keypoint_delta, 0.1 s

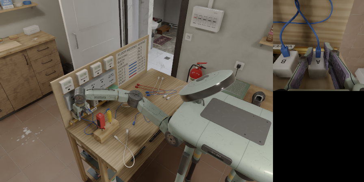R -406 1014 997, -20 97 16, -62 0 -79, 27. Base. Camera 1919, 1 62 79, 100 -1 0

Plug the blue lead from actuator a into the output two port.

R501498500 B500500500
